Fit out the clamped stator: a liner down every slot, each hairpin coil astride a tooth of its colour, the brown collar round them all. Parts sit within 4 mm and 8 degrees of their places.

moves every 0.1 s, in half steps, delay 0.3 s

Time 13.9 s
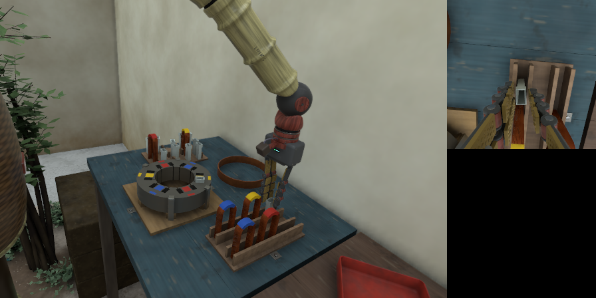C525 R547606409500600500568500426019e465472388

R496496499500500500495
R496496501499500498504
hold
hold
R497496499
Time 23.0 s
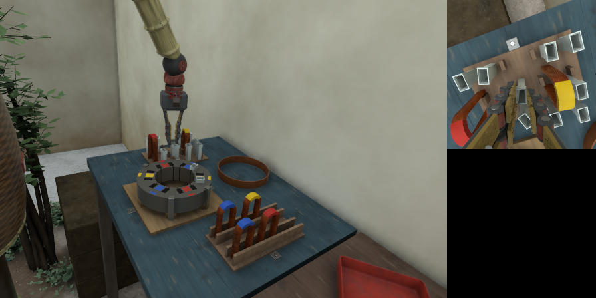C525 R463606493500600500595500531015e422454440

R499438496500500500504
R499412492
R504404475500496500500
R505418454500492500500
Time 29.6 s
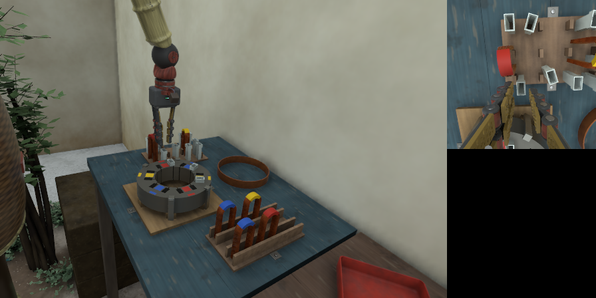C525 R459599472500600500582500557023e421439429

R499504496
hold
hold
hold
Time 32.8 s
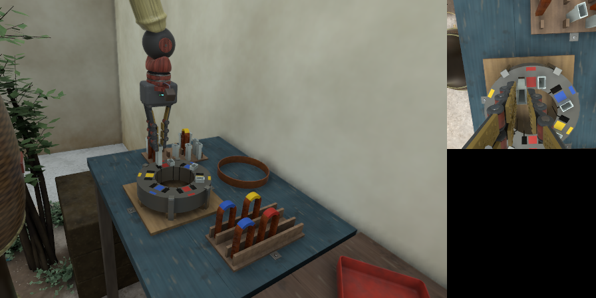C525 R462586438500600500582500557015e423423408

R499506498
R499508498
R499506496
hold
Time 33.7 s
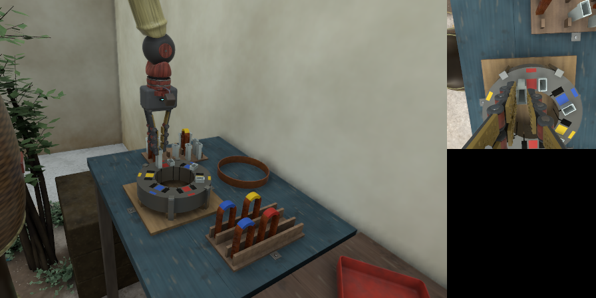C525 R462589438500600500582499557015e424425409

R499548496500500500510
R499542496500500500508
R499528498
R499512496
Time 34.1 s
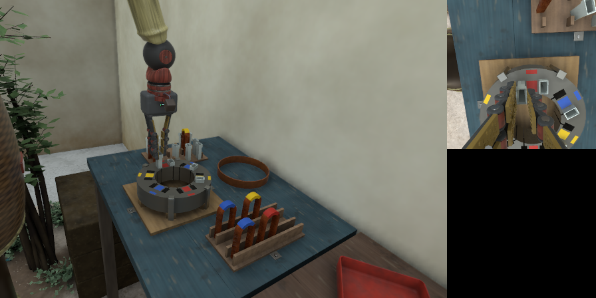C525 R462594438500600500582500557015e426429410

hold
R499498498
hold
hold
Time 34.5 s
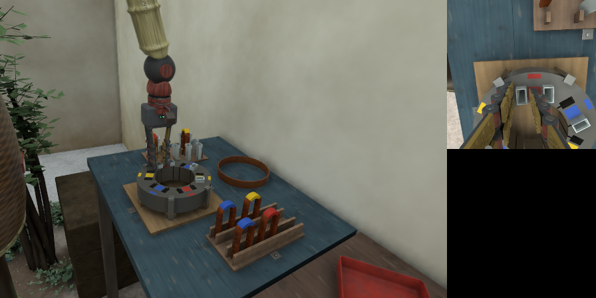C525 R462602438500600500582500557024e429435412

hold
R499490498
R499478498
R501460504
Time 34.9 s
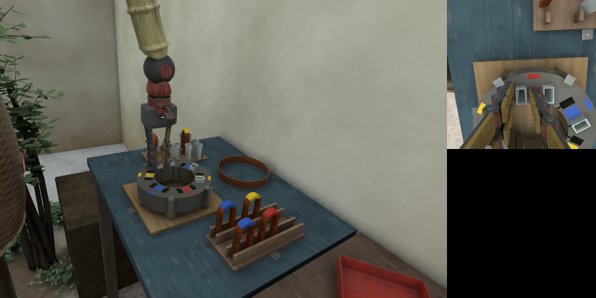C525 R462602438500600500582500557023e429435413

R502442518500496500500
R504440541500492500500
R510456569500486500500
R511478590498482501500
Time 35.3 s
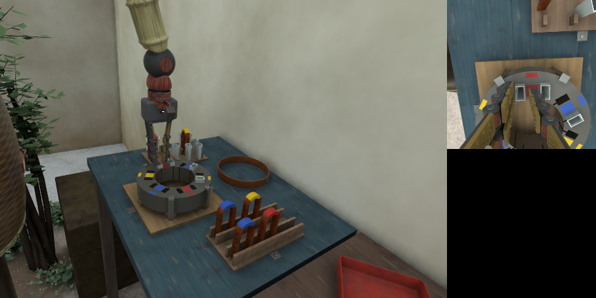C525 R462598438500600500582500557023e428432412

R513492602501480502500
R514496603501480502500
R514496599502480499500
R512496591502482499500
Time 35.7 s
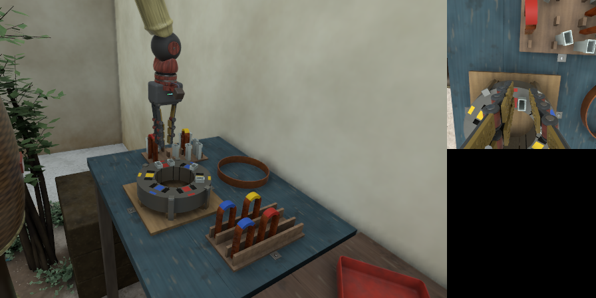C525 R464589455500600499575500566023e423429416

R509500579502484499500
R506504559502488499500
R504504535502492499500
R502500512
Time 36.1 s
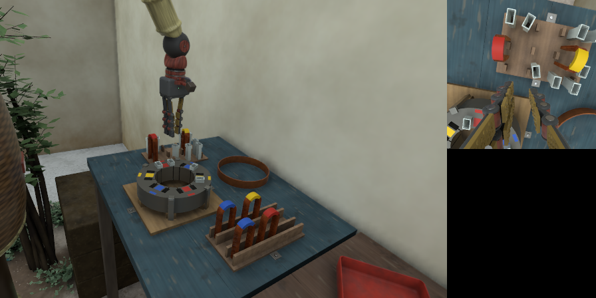C525 R467589476500600499565501576023e422436427

R501496502
R499496498
hold
hold
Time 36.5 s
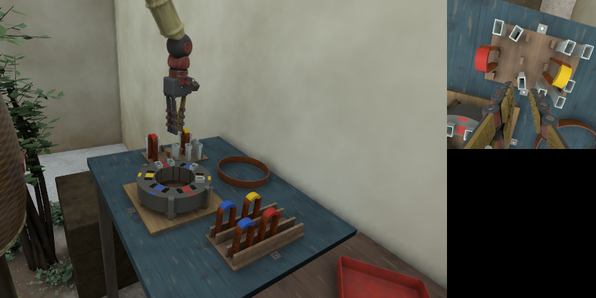C525 R468590483500600499561501579023e422440431

R499500498
R501506496
R501520496
R499540496
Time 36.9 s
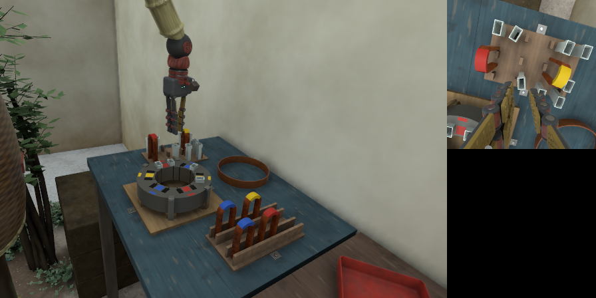C525 R468591484500600500561500579023e422440432

R497554497
R499556498
R499544498502500499487
R499524496
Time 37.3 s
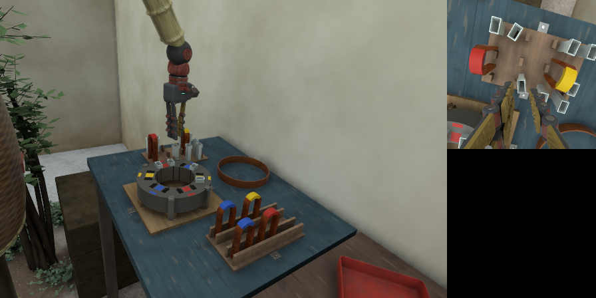C525 R468597483500600499561501579023e424444433

R499508496
hold
hold
R499498496
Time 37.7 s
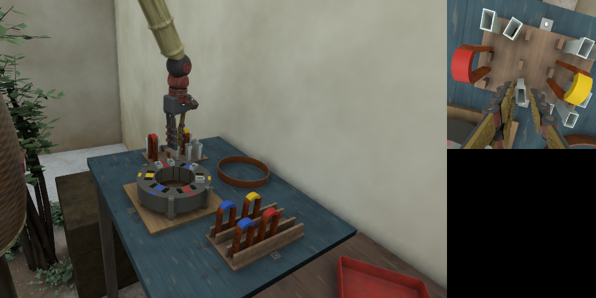C525 R468606484500600500561500579022e426452435

hold
R499498496500500500495
R499498496500500500504
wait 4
R499492498
R499480498
R501456497
R501424496
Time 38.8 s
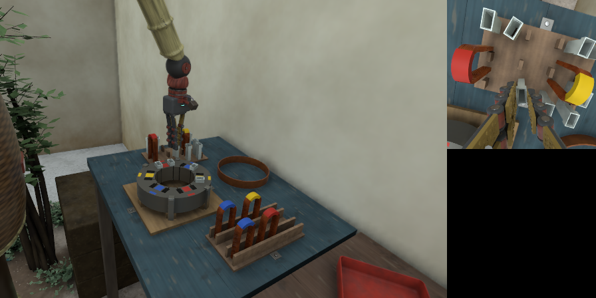C525 R468606483500600500561500579015e426452435

R498404488500496500500
R494402470500488500500
R489422446500480500500
R488450424499472503500
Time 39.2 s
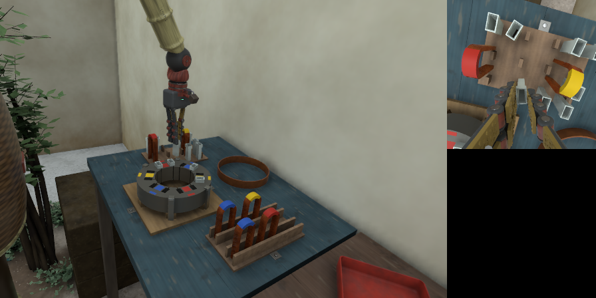C525 R468601483500600500561500579015e424445433

R484476408499466503500
R485490404498462501500
R481496400500462500500
R482498402500462500500
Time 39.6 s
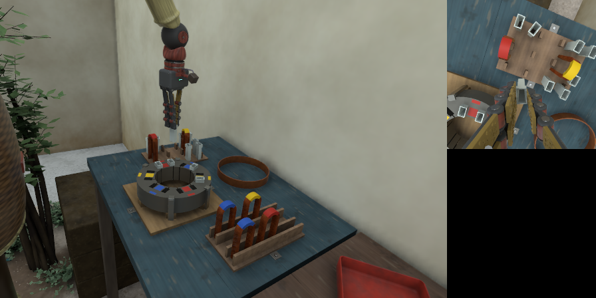C525 R466582473501600501550499587015e420430424

R481498400498462501500
R481498400497462499500
R482502409499466498500
R484514419498470501500
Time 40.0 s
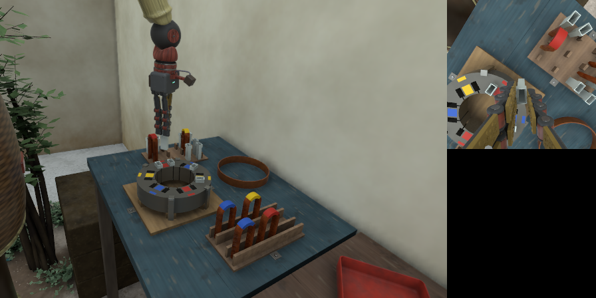C525 R462581453500600501524499597015e420423414

R488520438498476501500
R494518464498486501500
R498510484500494500500
R497502492
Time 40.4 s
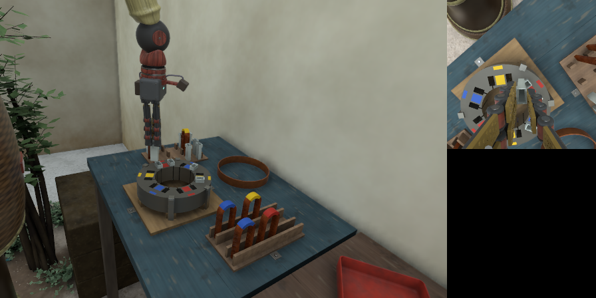C525 R459583434501600501499499600015e420419405

hold
hold
hold
R499498498
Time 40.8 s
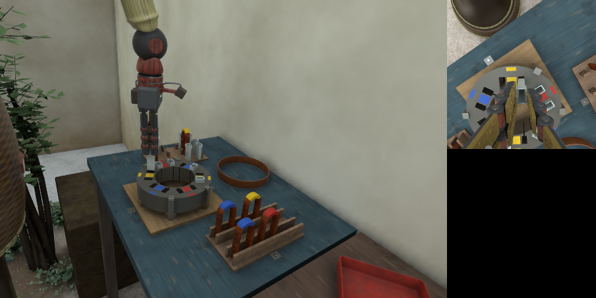C525 R458586429500600501492499600015e422421403

R499502498
R499506498
R499506498
R499506498
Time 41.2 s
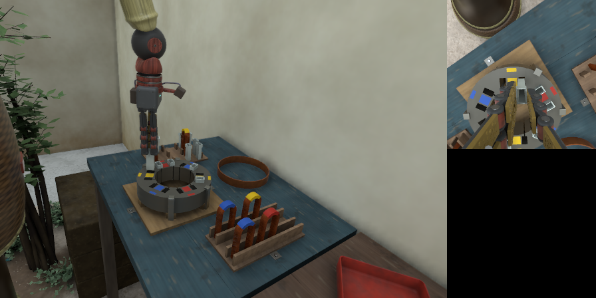C525 R458586429500600501492499600015e422421403

R499508496
R499506496
R499502498
hold
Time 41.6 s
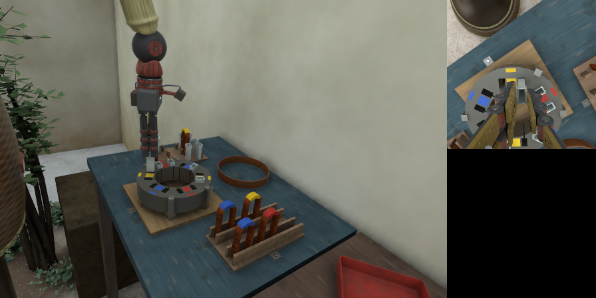C525 R458588429500600500492500600015e423422404

R499496498
hold
R499502498
R499514498499500498500
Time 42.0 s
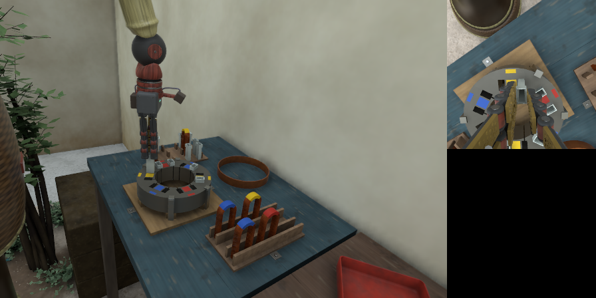C525 R458589429500600501492500600015e423423404

R499528498
R499542498500500500500
R499546496500500500510
R499538496500500500508
R499522496
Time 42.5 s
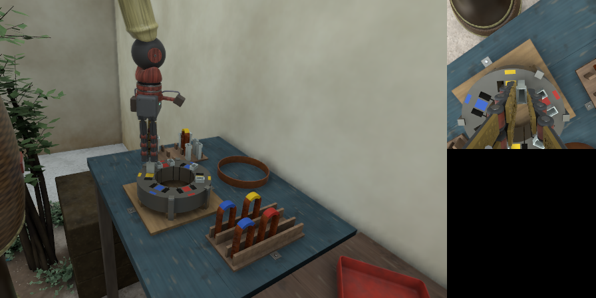C525 R458593429501600500492500600015e425426406

hold
hold
hold
hold
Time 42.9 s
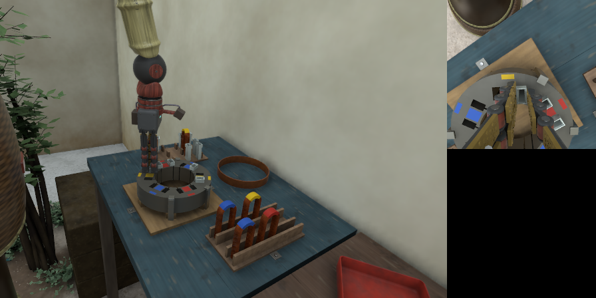C525 R458601429500600500492500600015e428433408

hold
hold
hold
R499496498
R499484498
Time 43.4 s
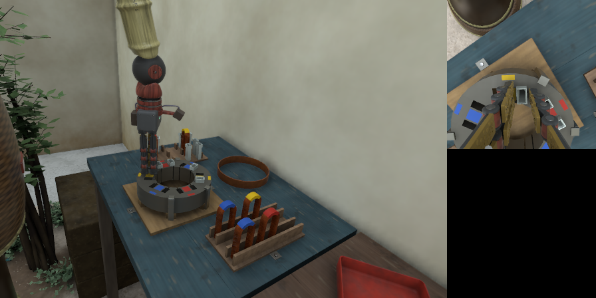C525 R458602429500600500492500600023e428433408

R500468500
R505448509500506500500
R507436521500514500500
R517448543500522500500
R522472560500530500500
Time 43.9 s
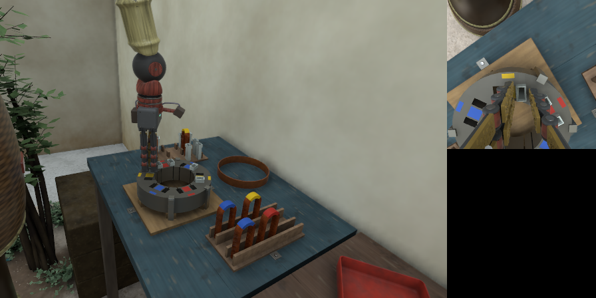C525 R458599429501600500492500600023e427431408

R526490572500536500500
R529496575500540500500
R528498573501540502500
R526496572503538501500
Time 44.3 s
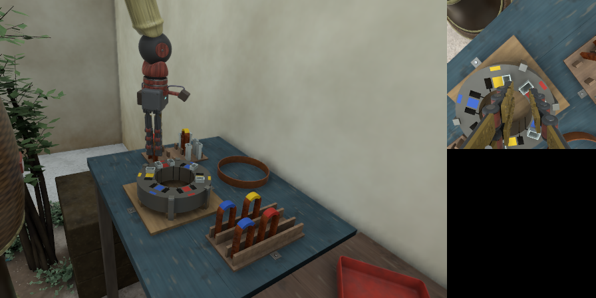C525 R461589438501600500507500600023e423425409

R526494572502538499500
R528494571502538499500
R526498573502538499500
R528498573502540499500
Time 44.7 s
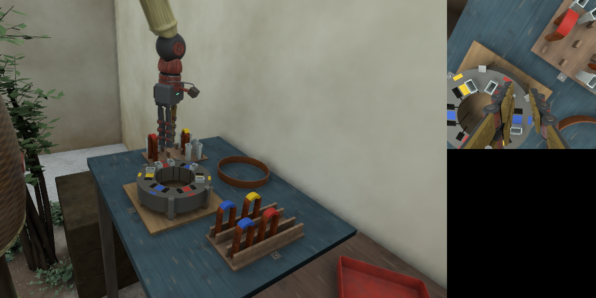C525 R467589454500600499536501593023e424430417

R528496573502540499500
R528496571502538499500
R523500564502534499500
R519502553502528499500
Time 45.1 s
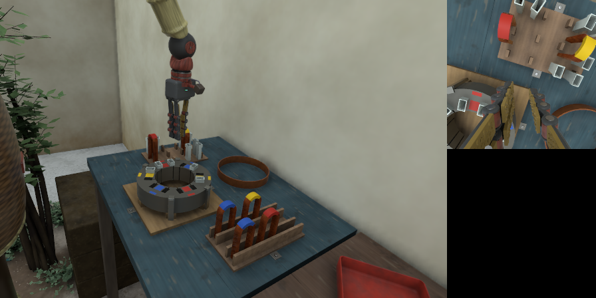C525 R473589471500600499561501579023e426437424

R512502534502520499500
R506502517502510499500
R501500504
hold
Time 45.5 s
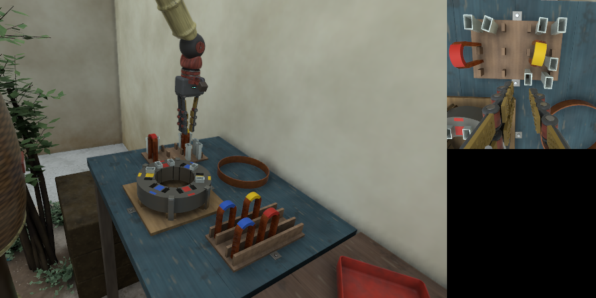C525 R478590485500600499579501561023e427444431

hold
R499500496
R499508496
R499522496
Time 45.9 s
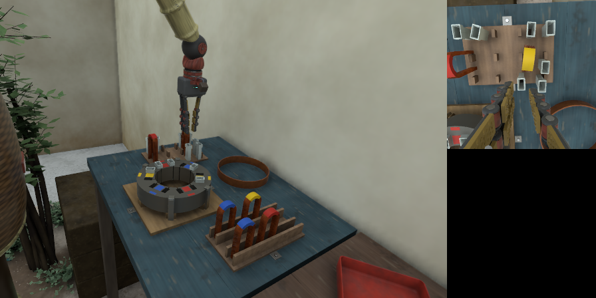C525 R479590488500600500582500558023e428446432

R501542496499502498500
R501554496
R499554496
R499542498502500499487
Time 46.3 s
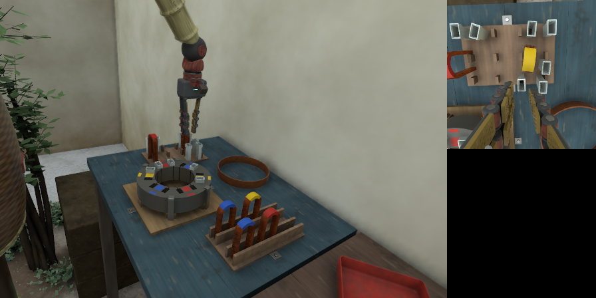C525 R479592487500600500582500558023e428448432

R499524498
R499510496
hold
R499498496
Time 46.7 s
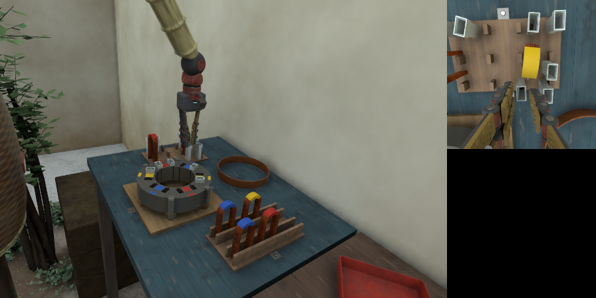C525 R479605487500600500582500557023e430457435

hold
hold
R499498498500500500495
R499498496500500500504
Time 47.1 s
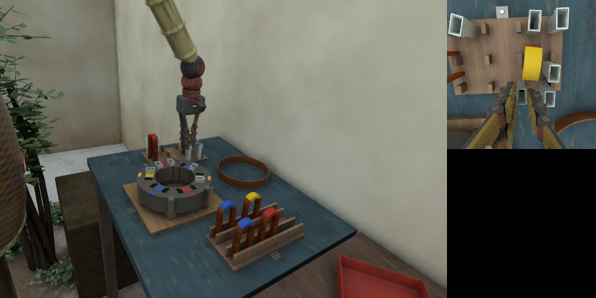C525 R479606487501600500582499557015e430458435

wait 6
R499492498
R499482498
R499458498
R499426496
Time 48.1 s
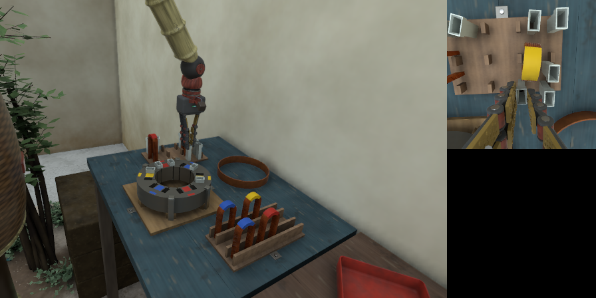C525 R479606487501600500582499557015e430458435

R500406487
R500408470
R502428446
R506454421
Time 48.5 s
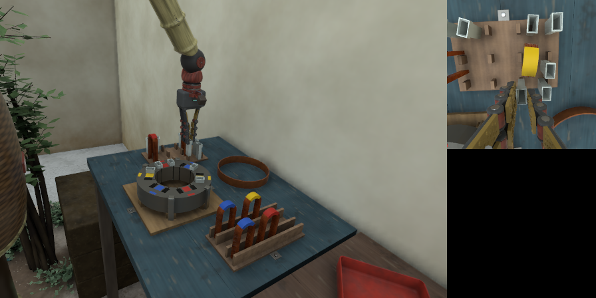C525 R479599487501600500582499557015e429451433

R505478402
R503492395
R503494395
R503496395
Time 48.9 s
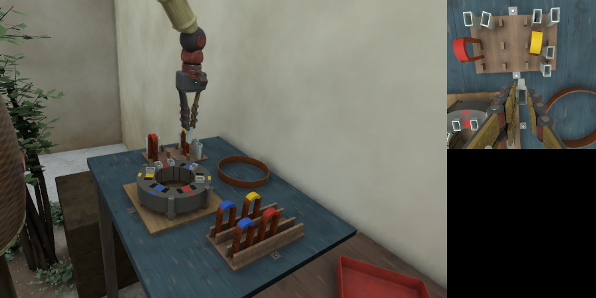C525 R480584477501600501582499557015e427437425

R503496395
R502498393
R504496392
R505498394
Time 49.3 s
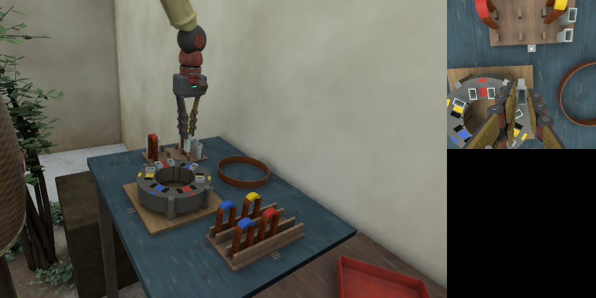C525 R481583455501600501582499557015e429430414

R505496394
R503498395
R503500401
R501510415
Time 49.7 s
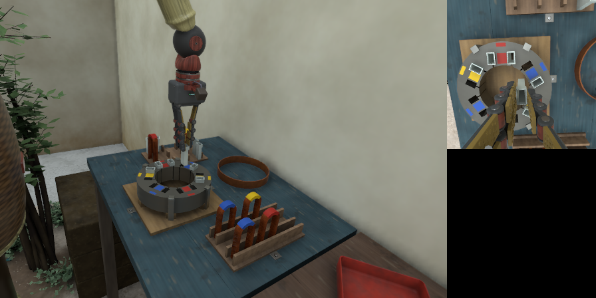C525 R482583433501600501582499557015e431426402

R500514436
R500512464
R499504485
R499500496
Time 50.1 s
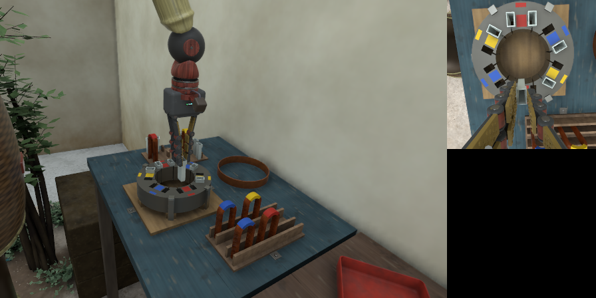C525 R483584412501600501582499557015e433424391

hold
hold
hold
R497500499
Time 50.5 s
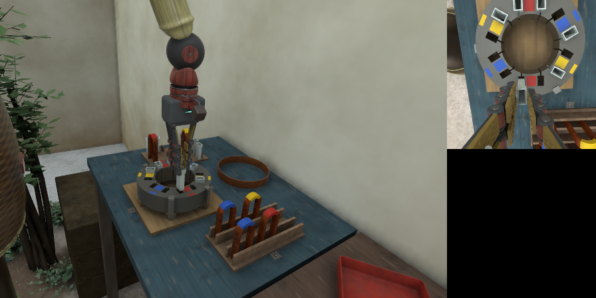C525 R483586407500600500582500557015e435425389

R498504501
R498506501
R498506501
R497506499
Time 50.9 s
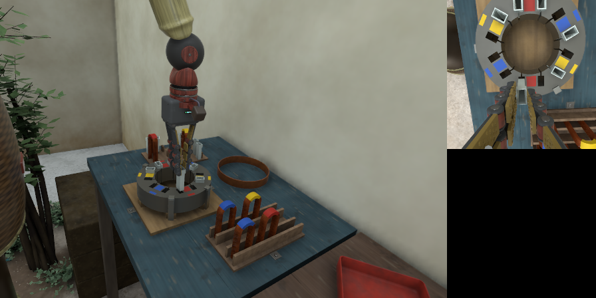C525 R483587407501600500582500557015e435425389

R497508499
hold
hold
hold
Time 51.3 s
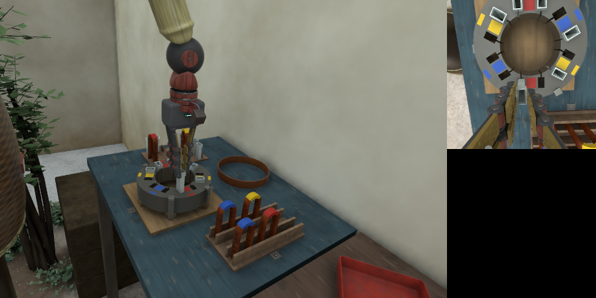C525 R483588407501600500582500557015e436426389

R497498499
R497510499
R496522499
R497538499
R499546498499500498510
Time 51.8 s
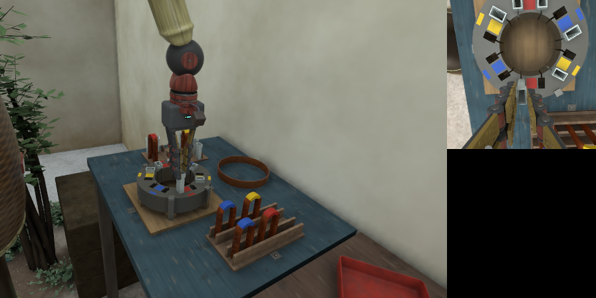C525 R483590407501600500582499557015e436427389

R499544498499500498508
R498530501
R498512501
R497500499500500500500
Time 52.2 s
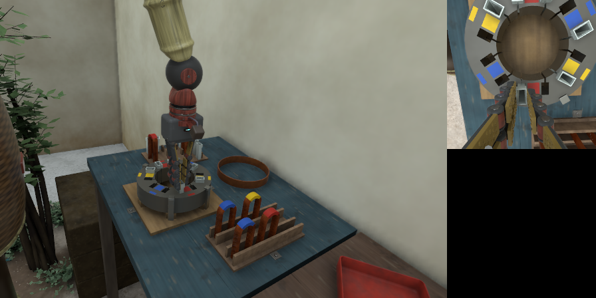C525 R483599407501600499582500557015e440433391

hold
hold
R497498499
hold
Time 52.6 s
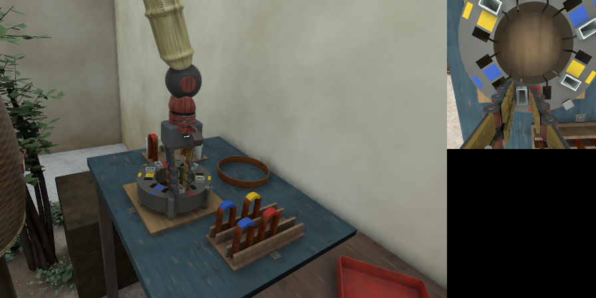C525 R483602407501600499582500557023e441437392

hold
R497494499
R497484499
R498470501
R500448517
R503432537
R505444566
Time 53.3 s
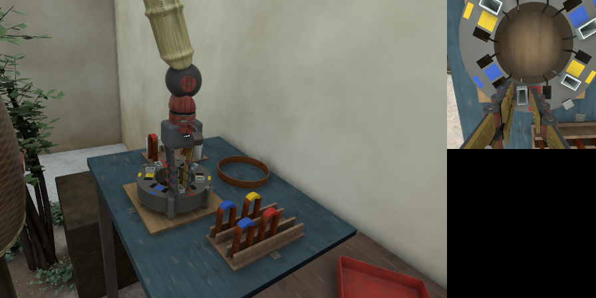C525 R483601407501600499582500557023e441436391

R505470590500502500500
R506490606
R508496612
R507496608
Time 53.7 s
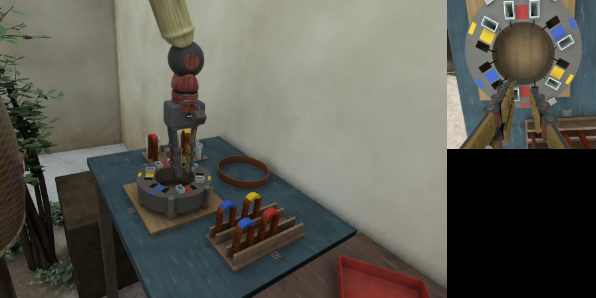C525 R483590415501600500582499557023e436428394

R506496606503502501500
R506496606
R507496608
R507496608502502499500
